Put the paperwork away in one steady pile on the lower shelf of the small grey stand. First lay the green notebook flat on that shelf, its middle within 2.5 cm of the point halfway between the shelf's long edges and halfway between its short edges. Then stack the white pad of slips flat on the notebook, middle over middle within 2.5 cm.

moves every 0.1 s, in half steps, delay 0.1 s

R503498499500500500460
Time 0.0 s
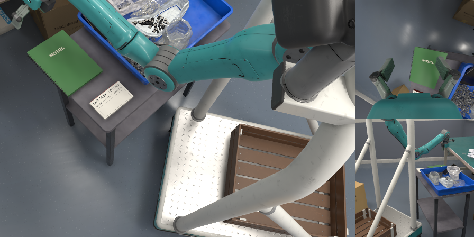C566 R431723415463593494553526581096

R510508493507502499460
R522524486519506498460
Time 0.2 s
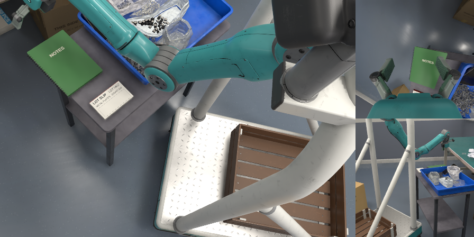C566 R432723414463593495553526581096

R535540477528510496460
R546554473536512493460
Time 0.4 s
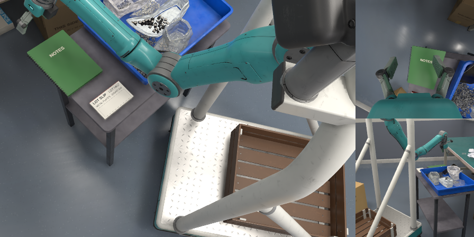C566 R434727412464593504556518581075

R551560471544512491460
R555560470545510492460
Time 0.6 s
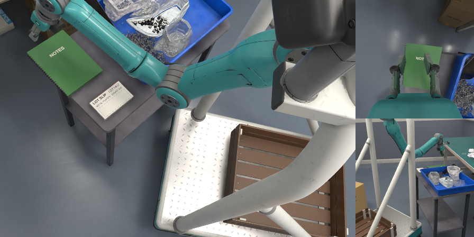C566 R440733409468593519560504580039

R556556473541506492469
R550550477536504493500
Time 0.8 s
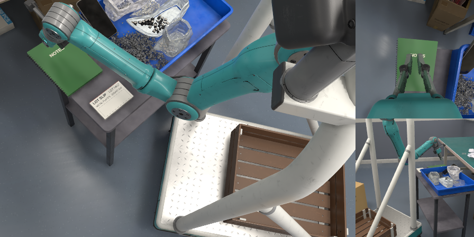C566 R446740406471589536562489577003

R536542484528502496500
R523536489519500498500
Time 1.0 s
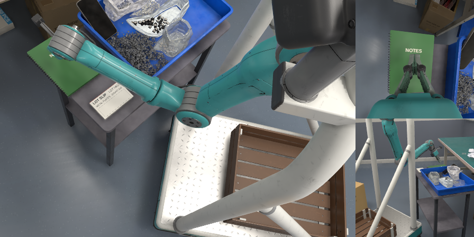C566 R451746404474584547563477575000

R514526493510500498500
hold
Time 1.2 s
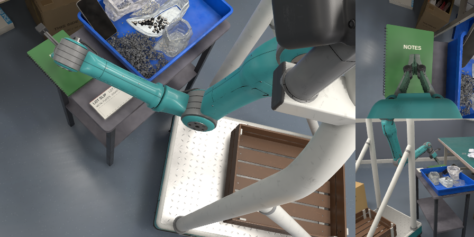C566 R453750403475582552562473573000

hold
hold
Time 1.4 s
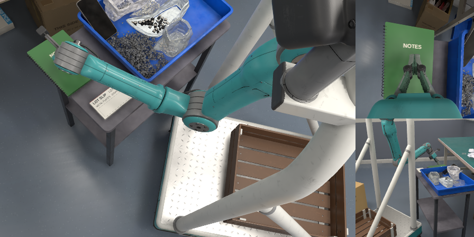C566 R453750403475581553562472573000

hold
hold
R502496501
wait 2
